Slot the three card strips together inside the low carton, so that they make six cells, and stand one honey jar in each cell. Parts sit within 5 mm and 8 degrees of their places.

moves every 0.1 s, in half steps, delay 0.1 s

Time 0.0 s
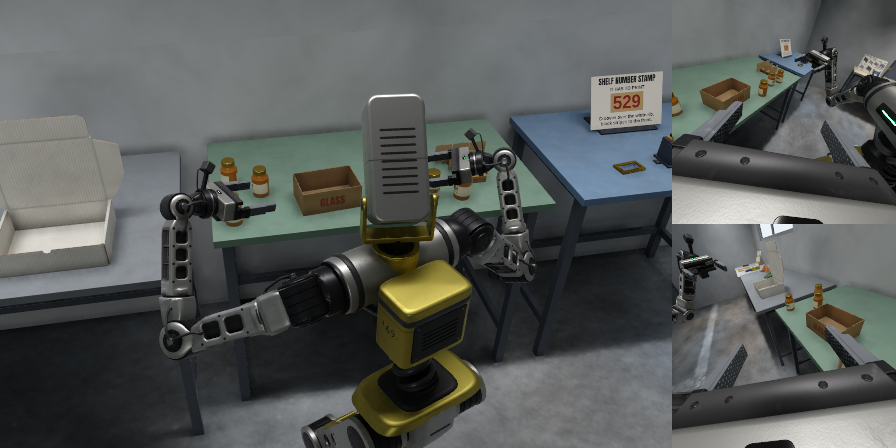C537 R560733618404525514513496599110e623780574 L457720569578524557559498420110e419762491

hold
R500494500 L500494500
R500480500e502480501 L500480500e499480502
R500464500e500464500 L500464500e500464500
R500456500e500456500 L500456500e500456500
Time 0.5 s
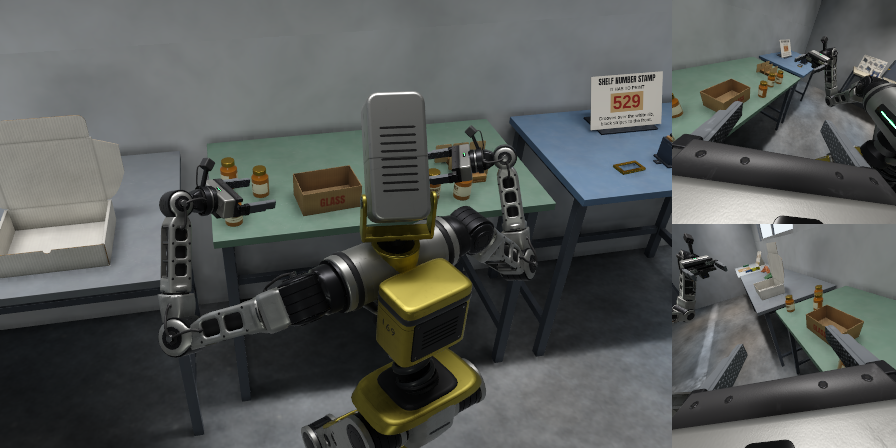C537 R560729618404525514513496599110e624778574 L457717569578524557559498420110e419760491

R500458500e500458500 L500458500e500458500
R500466500e498464496 L500468500e502464497
R500484500 L500484500
hold
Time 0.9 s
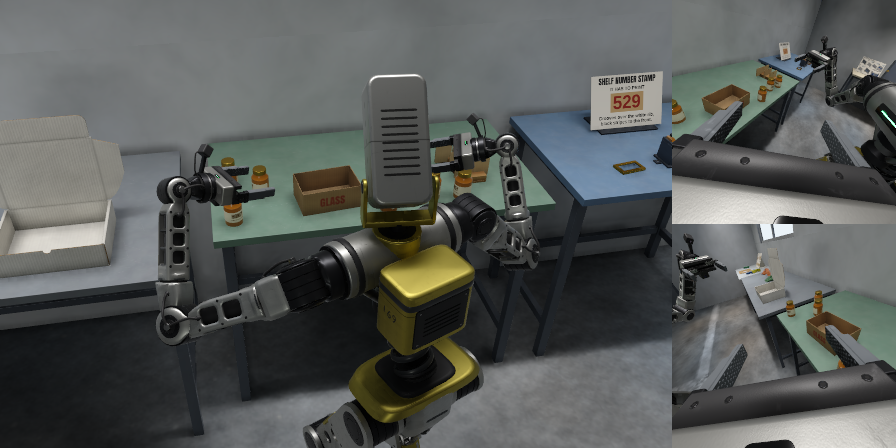C537 R560721618404525514513496599110e623769574 L457709569578524557559498420110e419751491

hold
hold
hold
hold
B500500496
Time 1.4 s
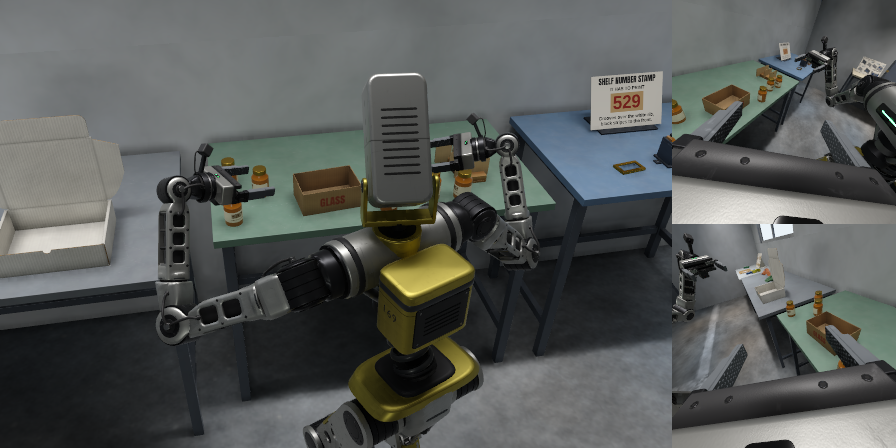C537 R560722618404525514513496599110e623769574 L457709569578524557559498420110e419751491

B500500489
B500500479
B500500470
R503500499 B500500462
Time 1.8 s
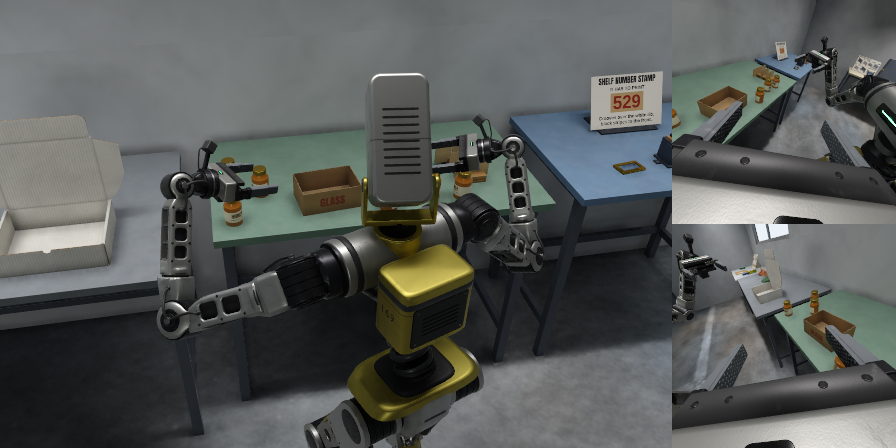C537 R565722617405525518517496598110e626769571 L460709572581524554556498417110e419751495

L502500501 B500500455
B500500447
B500500440
B500500434
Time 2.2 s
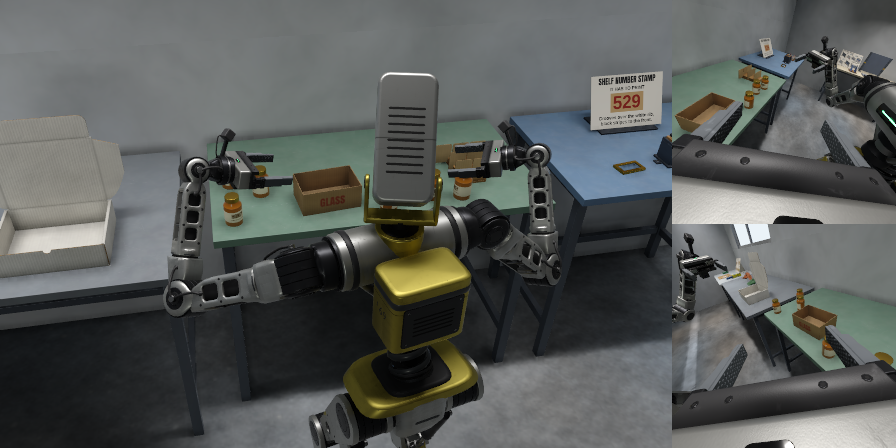C537 R581722612408525531531496595110e634769559 L471709583588524542543498410110e418751511

B500500430
B500500425
B500500422
R501500498 L502500501 B500500419
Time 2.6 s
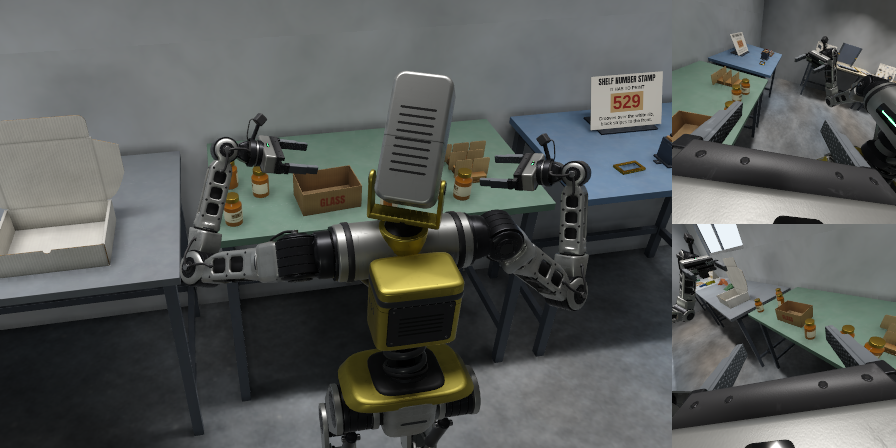C537 R604722600417525550551496586110e643769538 L489709596595524522523498403110e423751536

B500500418
B500500417
B500500418
B500500420
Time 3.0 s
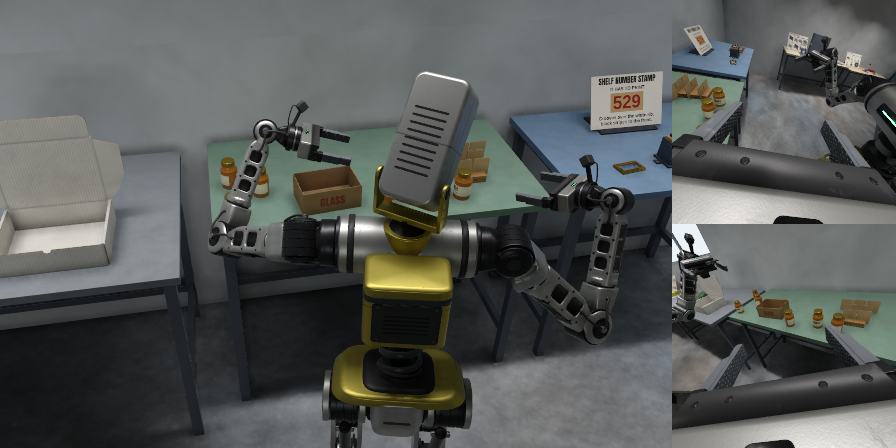C537 R626722581432525569571496571110e648769511 L514709605597524497498498400110e434751564

B500500423
B500500426
B500500430
B500500435
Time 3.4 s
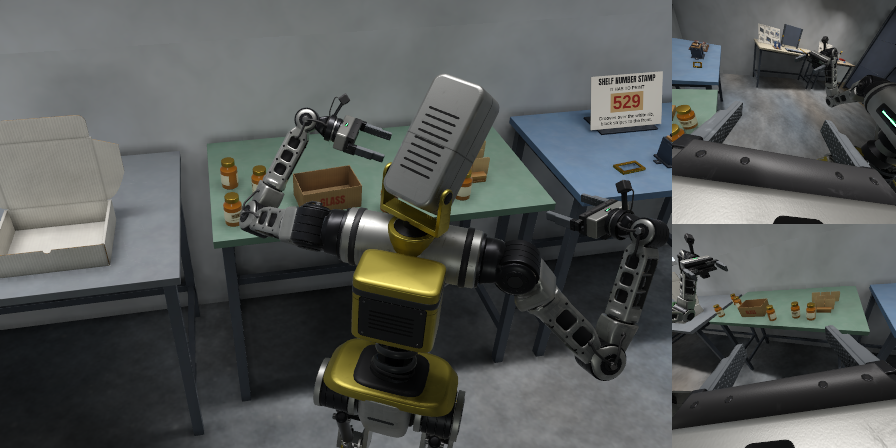C537 R641722559450525583585496553110e647769485 L538709608594524475475498403110e451751586

B500500441
R499500502 L497500501 B500500448
B500500456
B500500464
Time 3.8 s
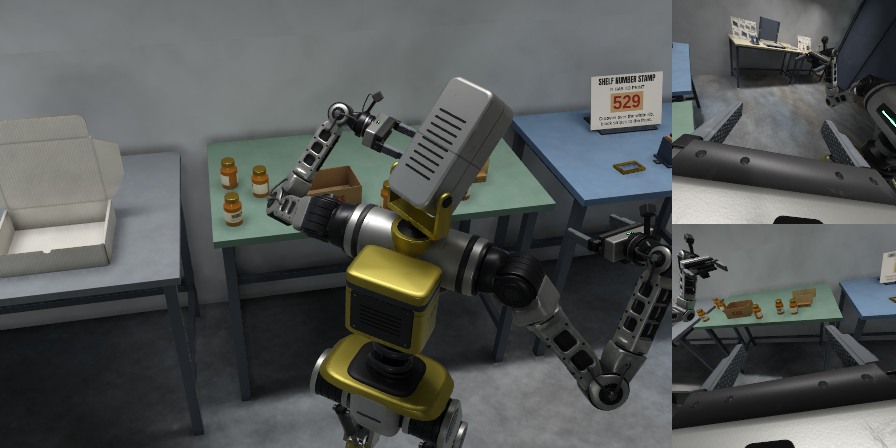C537 R649722541465525590593496537110e642769466 L556709607588524460459498409110e467751601

B500500473
R501500503 B500500481
B500500490
L497500501 B502500497
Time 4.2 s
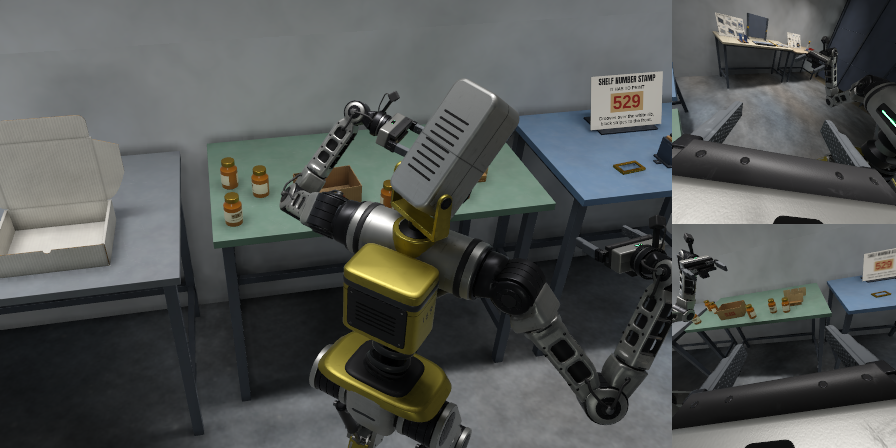C537 R652722533472525593595496530110e638769457 L563709605585524453452498412110e476751607

B509500500
R499500502 B520500500
B531500500
B540500500
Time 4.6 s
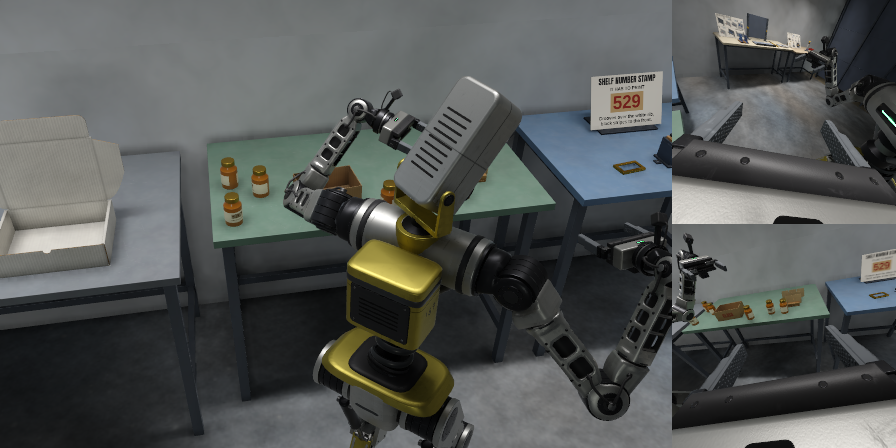C537 R654721537472525593595495530110e640769460 L566709610585524453452498412110e479751610

B548500499
L502500501 B555500499
B560500499
B564500500
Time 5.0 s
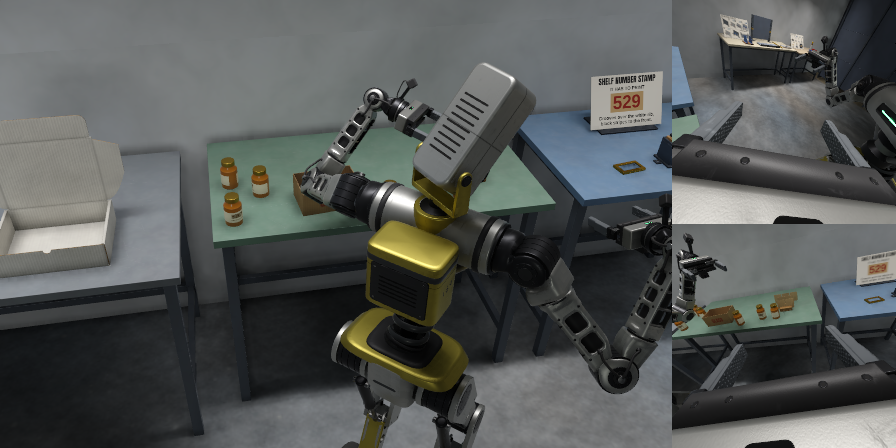C537 R666721555472525593595495530110e651769477 L578709628585524453452498412110e490751627

B567500500
B568500499
B567500499
B565500499
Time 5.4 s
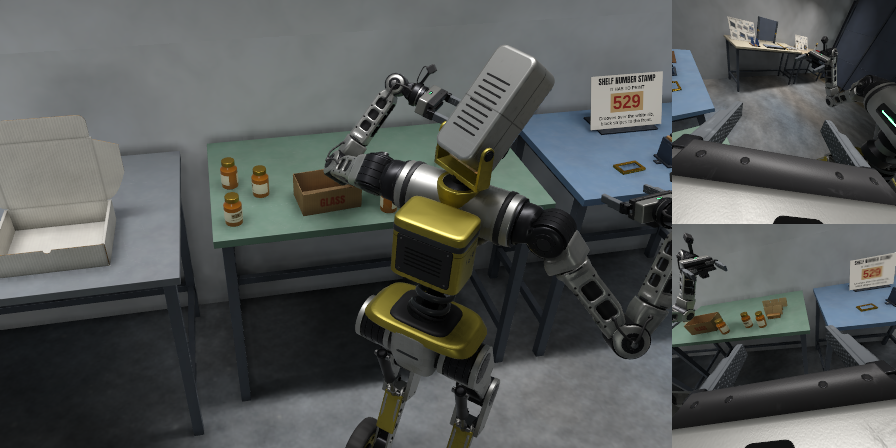C537 R682722580472525593595496530110e667769500 L594709653585524453452498412110e506751651

B561500500
B555500500
B548500500
B540500499
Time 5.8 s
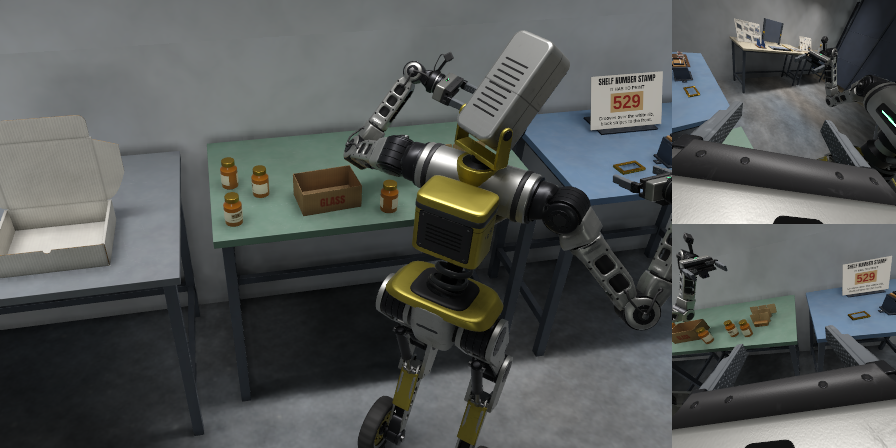C537 R696722601472525593595496530110e681769523 L608709674585524453452498412110e520751674

B531500499
B521500500
B510500500
B502500503
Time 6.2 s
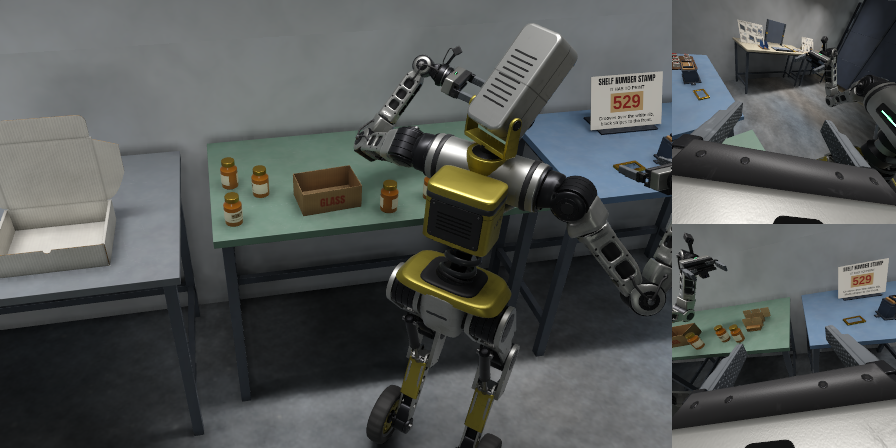C537 R703722611472525593595496530110e689769534 L615709684585524453452498412110e528751686

R499498497 B499500509
B500500518
B501500527
R499500502 L499500502 B501500536
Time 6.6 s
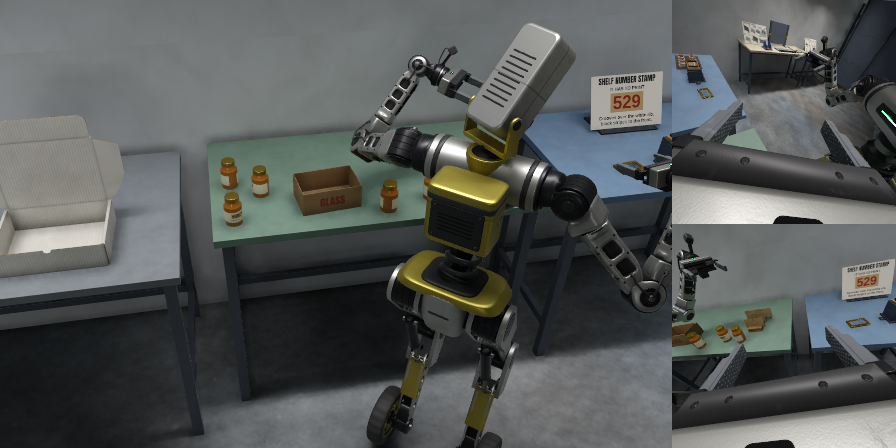C537 R702721615469525592594496533110e691769537 L611709685587524456455498411110e526751684

R499500502 B500500544
R499500502 B500500552
B500500558
B500500564
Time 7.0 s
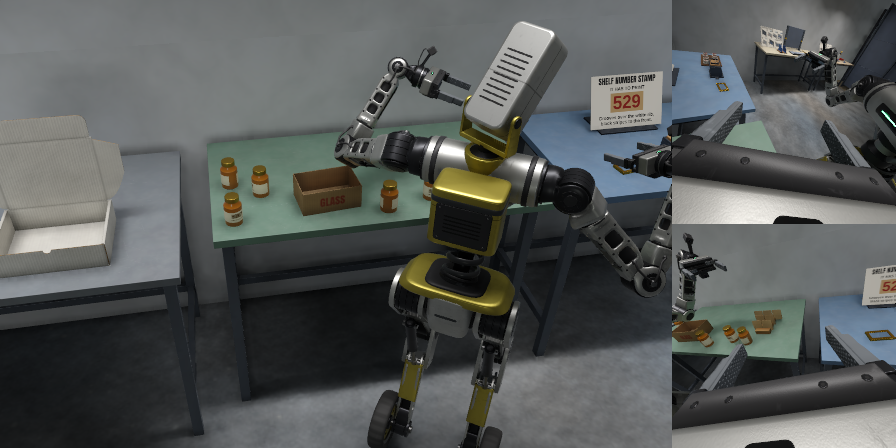C537 R696721630456525586589496546110e696769551 L597709687592524468468498405110e513751675

L498500499 B500500570
B500500575
R499500502 B500500578
B500500580
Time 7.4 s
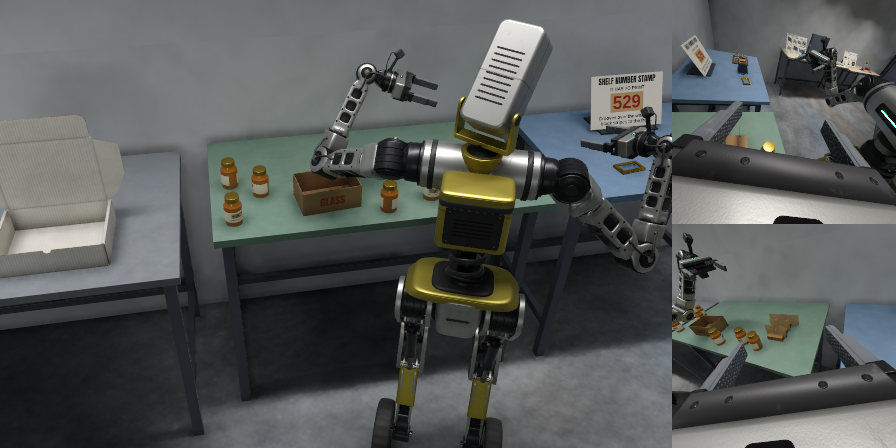C537 R683721652439525575577496564110e700769573 L574709686597524489489498401110e495751657

B500500581
B500500582
B500500582
B500500580
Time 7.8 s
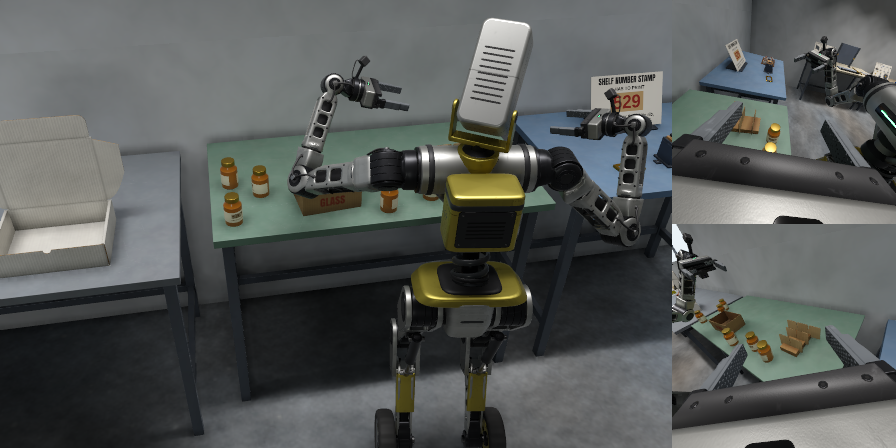C537 R663721673422525558559496581110e699769600 L549709678596524513514498401110e480751632

B500500577
L500500500 B500500573
B500500569
B500500563
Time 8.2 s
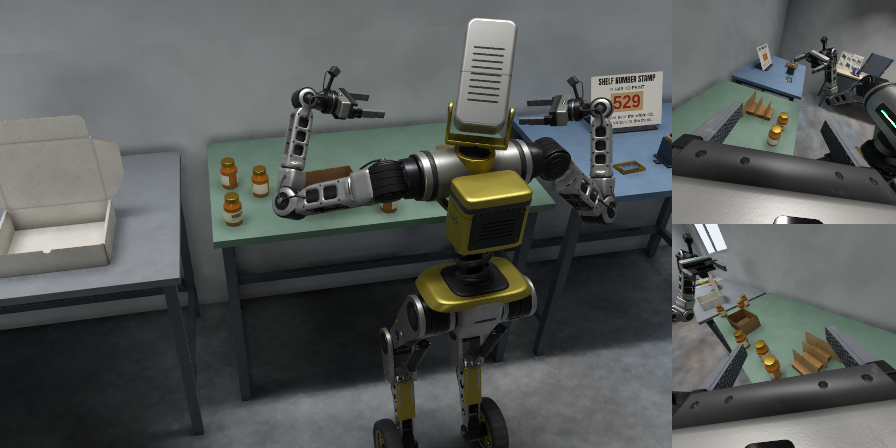C537 R641721687411525539539496592110e692769625 L528709667591524534536498407110e472751605

B500500557
B500500550
R503500499 B500500543
L502500501 B500500534
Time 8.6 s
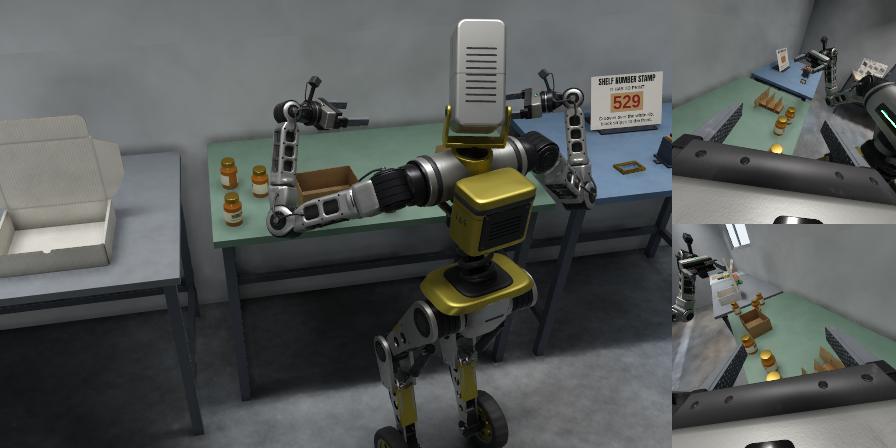C537 R623721694406525523523496597110e683769642 L515709655584524549551498414110e470751584

B500500526
B500500517
R503500499 L502500501 B500500508
hold
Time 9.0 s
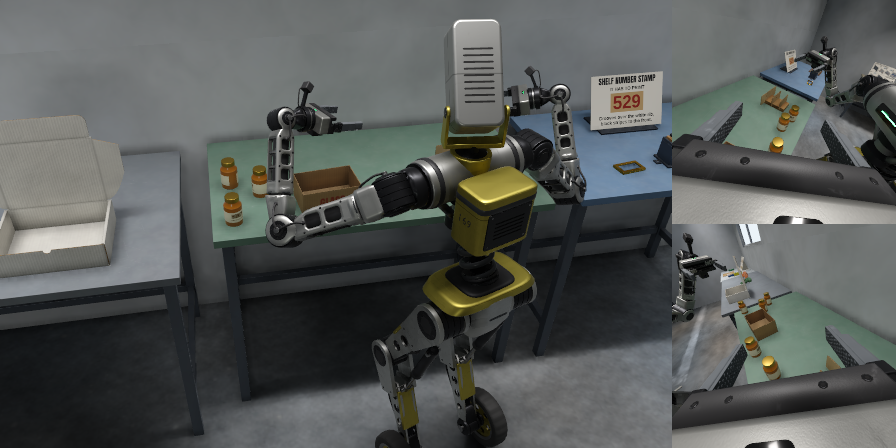C537 R615721696405525517516496599110e677769650 L510709650580524555557498418110e470751574

hold
hold
hold
R503520507499494490460
R503542514499490483460
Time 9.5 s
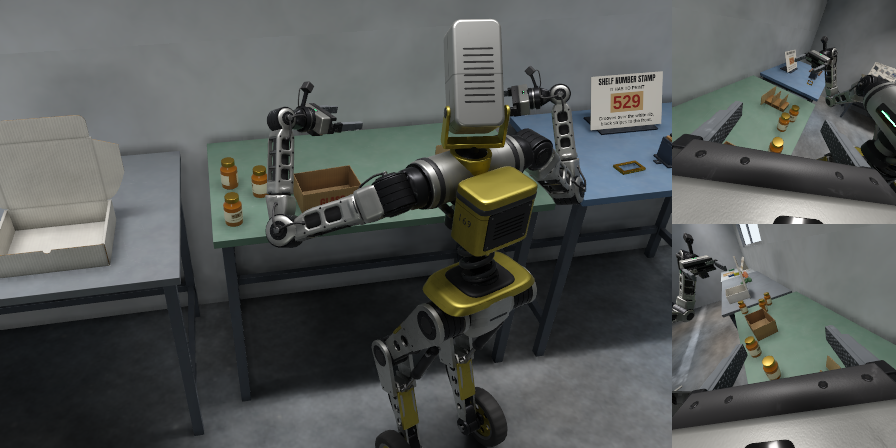C537 R616721696405525517516496599110e677769650 L511709650580524555557498418110e470751574

R506560520499486476460
R506570523498482470460
R507574526497482467466
R509574527497482467500
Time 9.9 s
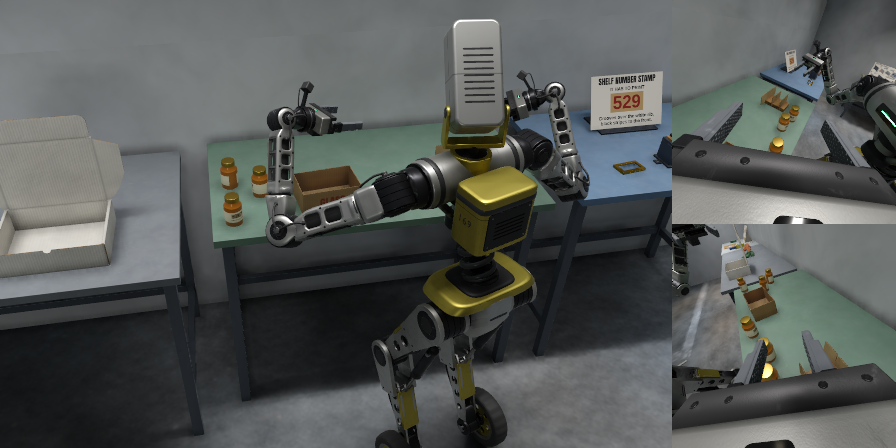C537 R616733700409541507505494600035e680765651 L511709650580524555557498418110e470751574

R510574525499482466500
R511572527500482467500
R510570525499482468500
R510566525498484470500e518454524
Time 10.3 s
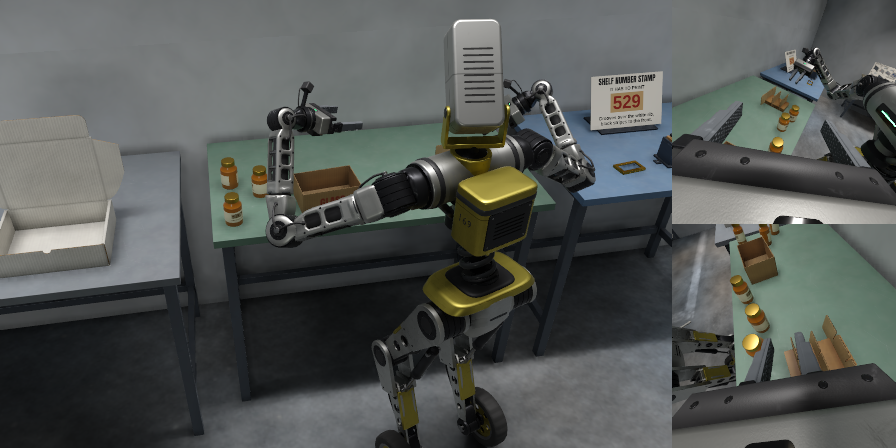C537 R618749706422562495490496599031e684758655 L511709650580524555557498418110e470751574

R509556520499486476500e521448519
R507540514500490481500
R505522508500496488500
hold
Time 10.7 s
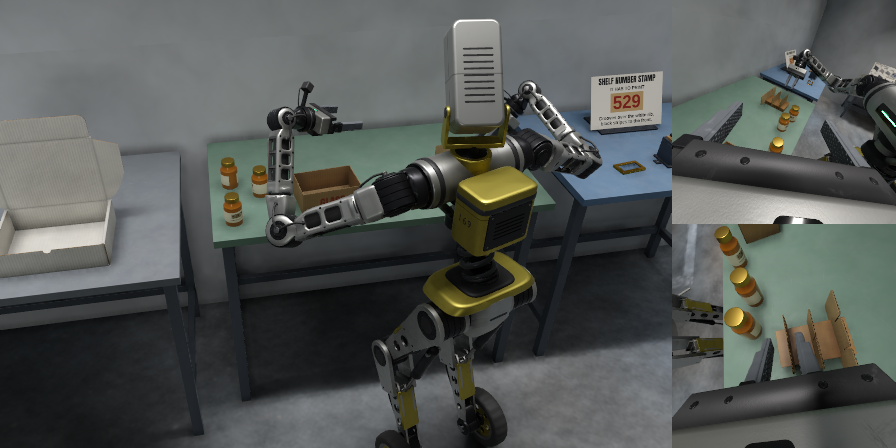C537 R620761710436576486479500598031e687748660 L511709650580524555557498418110e470751574

R499500502500500500500
hold
R500500500
hold
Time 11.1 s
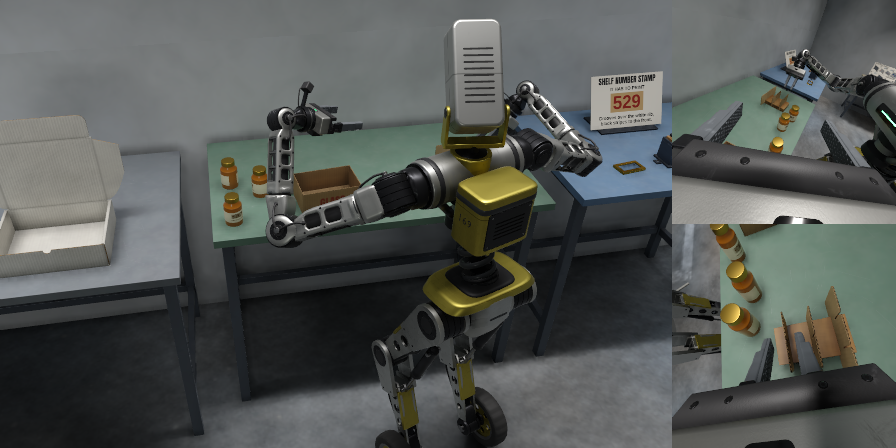C537 R620762711437577486478500598031e687748660 L511709650580524555557498418110e470751574

hold
hold
R501522498
R501546498500502500500
R502560497
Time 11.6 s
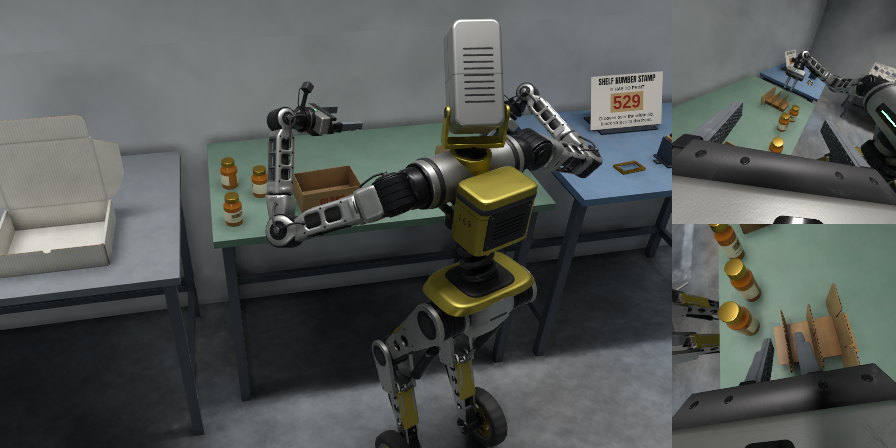C537 R620766710437577486478500598031e687749660 L511709650580524555557498418110e470751574

R502560497500502500500
R501552498
R501544498
R501536498
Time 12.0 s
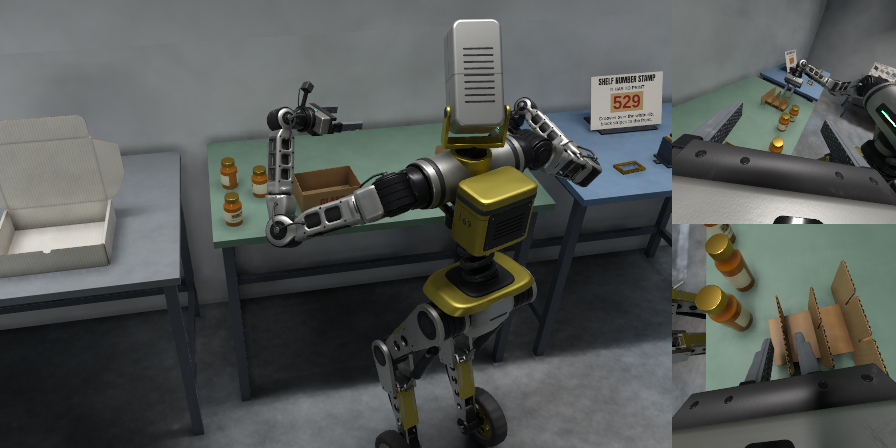C537 R620777710437576487480500598031e687754655 L511709650580524555557498418110e470751574

R501528498
R500514500
hold
R500500500500502500500
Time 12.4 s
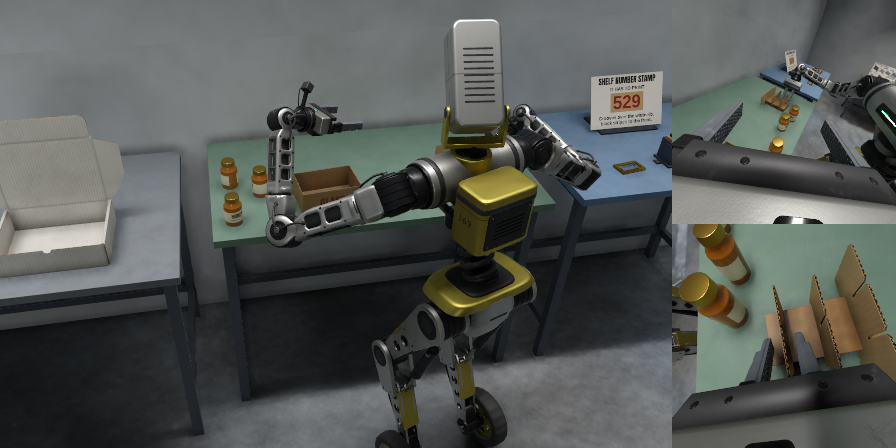C537 R620782710437577487479500598031e686756654 L511709650580524555557498418110e470751574

R500500500500502500470
hold
hold
hold
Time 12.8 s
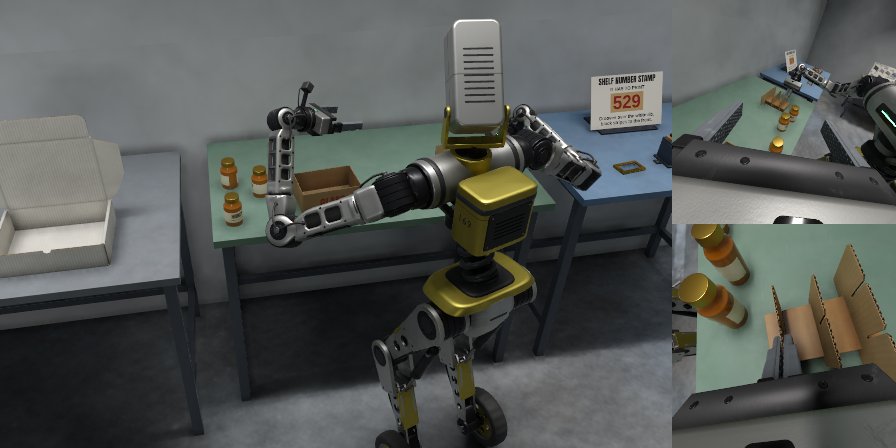C537 R620782710437576487480500598002e687756654 L511709650580524555557498418110e470751574

hold
hold
R500470500 L503504509495496492460
R494440501497502501500 L507508519491492485460
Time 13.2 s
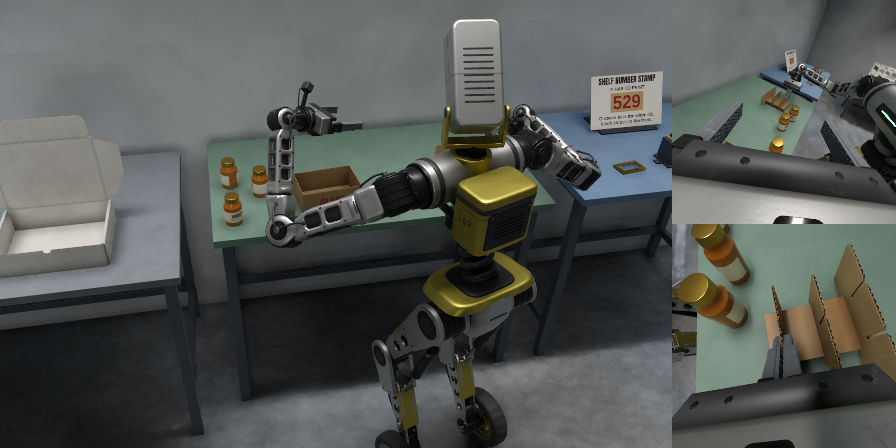C537 R620782710437576487480500598002e687756654 L511709650580523555557498418110e470751574

R476434501488508504500 L510512525487490480460
R457444500478514507500 L510512528485488476500
R447458501473518511500 L511514534483486475460
R441468502470520514500 L511514534483486475460
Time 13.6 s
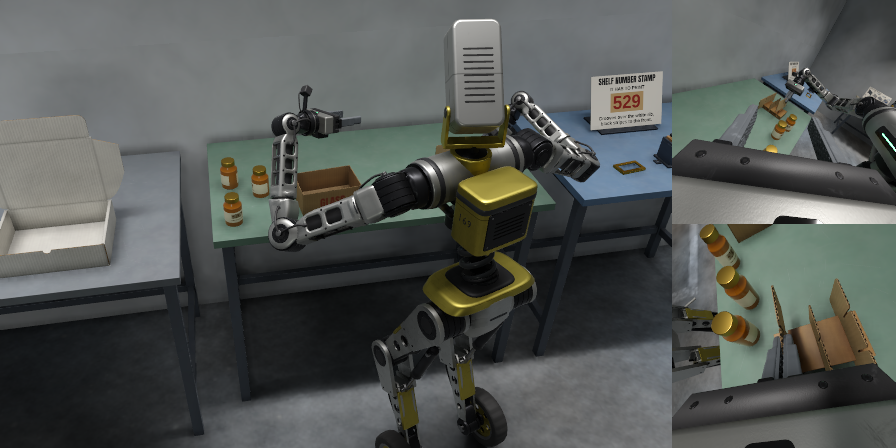C537 R614769710434573484487510599002e686752659 L513711656579516559561480424061e471754573

R438476503470520514500e468518524 L511514534483486475469
R440476504470520514500 L511516534484484473500
R440474504470520514500 L510514533484484473500
R440474504471520512500 L510514533484486473500
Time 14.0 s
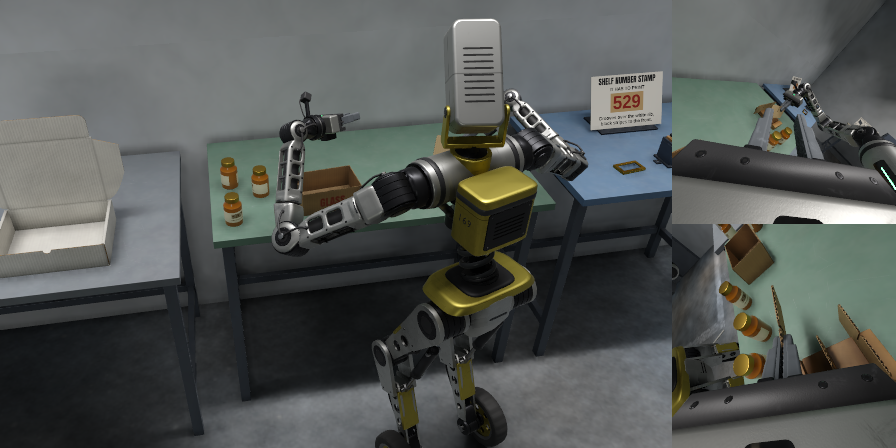C537 R601763710424562478500533595002e680754664 L515714663574509566563458435030e474757573

R440474504471522512500 L510514533483486475500
R441474502470522514500 L511516534483486475500
R441474502470520514500 L511516534484486473500
R440474504470520514500 L510516533484486473500
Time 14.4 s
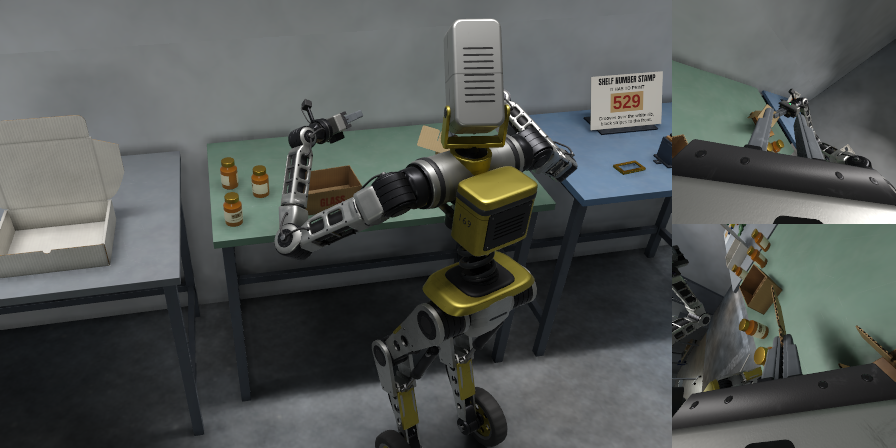C537 R588757711416549478510554584002e673757668 L517718671568503573559439447030e475760574

R439474506471520512500 L510516533483484475500
R441474507471520512500 L510516533483484475500
R441474507470520514500 L509516534484486473500
R442474505470522514500 L509516534484486473500
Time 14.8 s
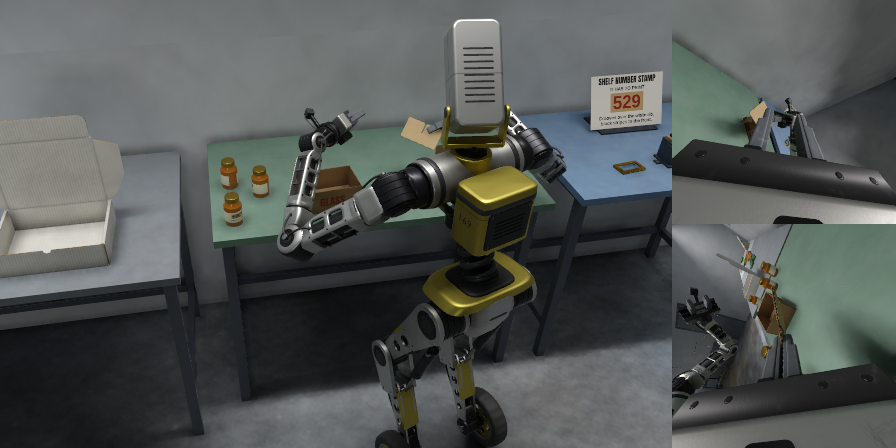C537 R575752712409537481515572567002e667761670 L519721678560499580550422462030e477761575

R442474505469522511500 L510516533481486474500
R442474508469520511500e465518506 L510516533481486474500
R442476508470520514500 L509518534483484475500
R442476508470520514500 L509520534484484473500
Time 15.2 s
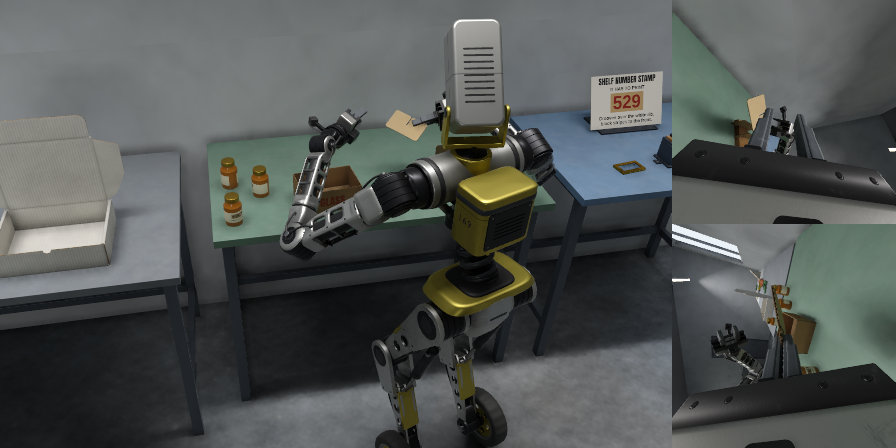C537 R562746713404525488517587546002e660764672 L521725686551499586536410477030e478763578

R443474506471520512500 L510518533484486473500
R443474506471520512500 L508520532481486474500
R442476508470522514500 L508520532481486474500
R442476508470522514500 L508518532483484472500
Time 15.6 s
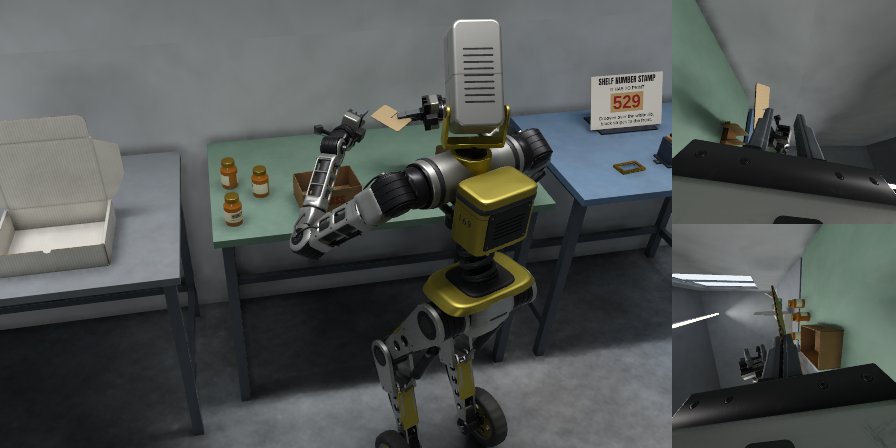C537 R550741714401515498514596522002e652767673 L523729693542501591519402492030e484768584

R445476507471520512500 L508516532483486475500
R450478508472518510500 L509516527485488479500
R458482506476516508500 L506514523489490481500
R468486505481512507500 L505512518491492485500
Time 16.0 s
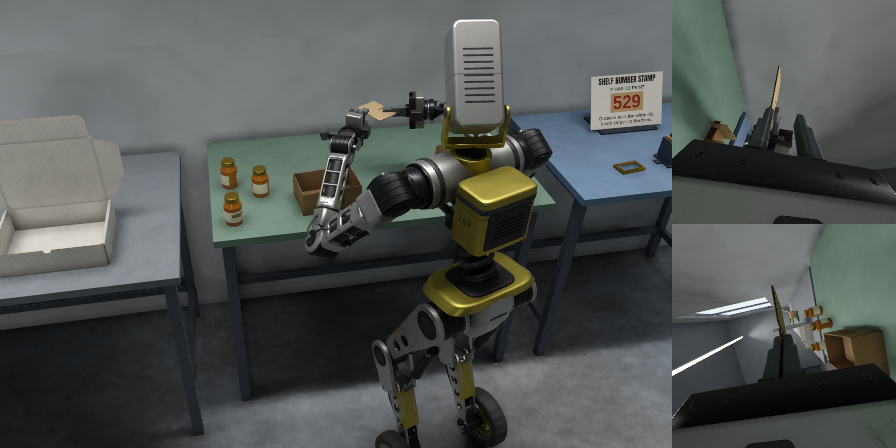C537 R538736716401507509507600499002e645768674 L525732699533504594501400504030e494773590

R482492502 L502506511494494491500
R494498501497502501500 L502502504
R500500500
hold
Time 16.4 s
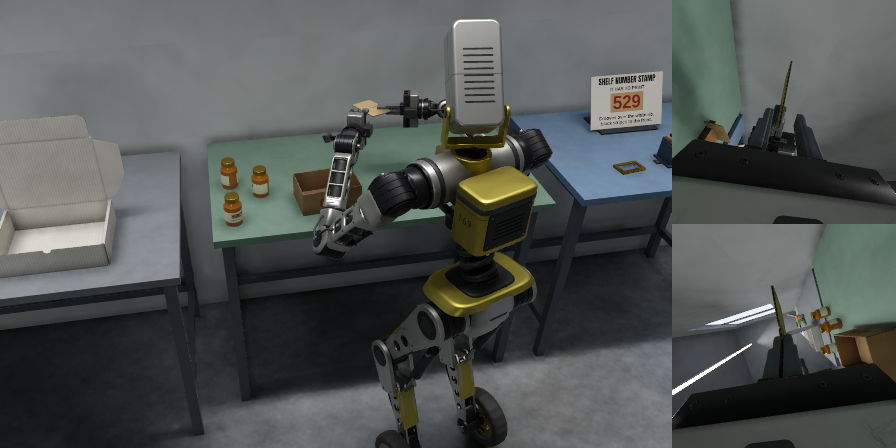C537 R535734716401506513505600493002e641768674 L526734701530506595495400507030e499775593

L500500500
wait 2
L507502522
L516504541
L517506544
L514504538
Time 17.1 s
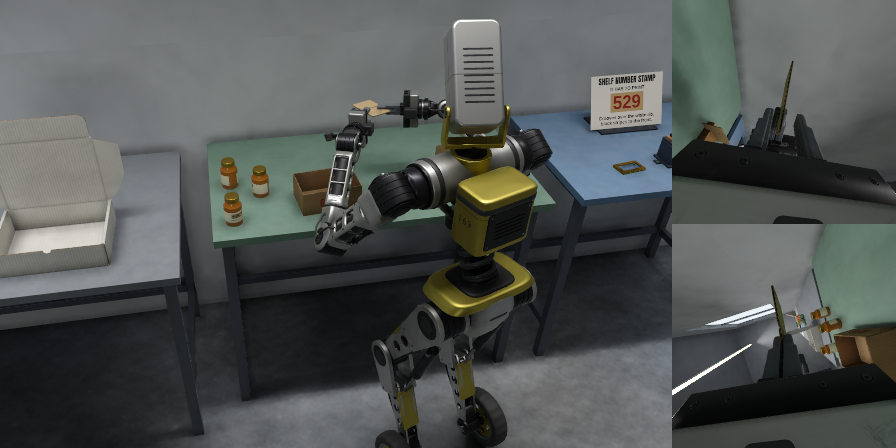C537 R535734716401506513505600493002e641768674 L527734706530506595495400508030e500775597

L510504528
L507502522
L504500512
hold
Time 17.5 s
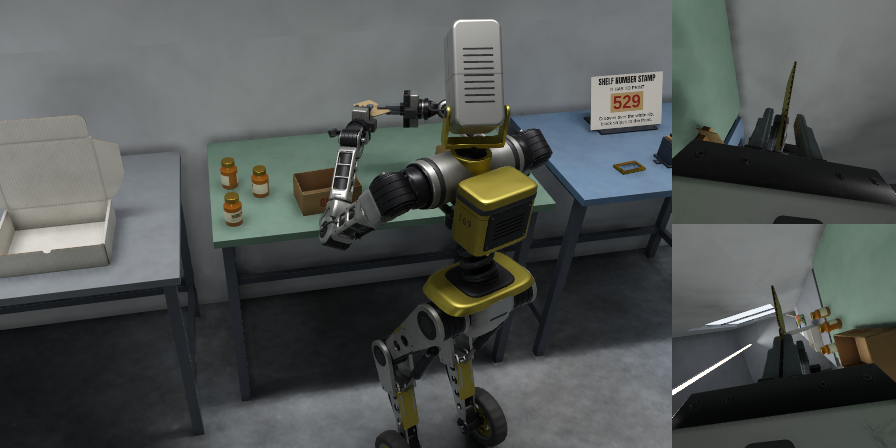C537 R535734716401506513505600493002e641768674 L530735712530506595495400507030e503773602

hold
L500500500500500500470
hold
hold
